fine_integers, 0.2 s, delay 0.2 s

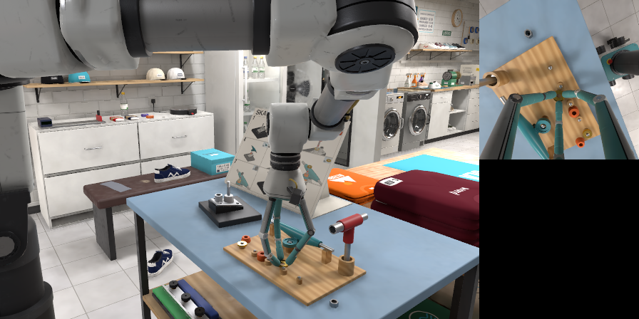R 492 -133 29, 0 0 -100, -59 81 0, 15, tips 0 -14 200, 12 7 200, -12 7 200. Base. Camera 28 -695 437, 52 82 -25, 84 -54 0
49150,-13320,2873,9779,-29830,-14,1496,0,-1354,19957,1214,727,20004,-1229,662,19975,0,0,0

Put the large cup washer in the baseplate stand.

49395,-12183,7389,10329,-30152,47,22,0,-926,19853,560,349,19795,-605,306,19773,-1,-2,0
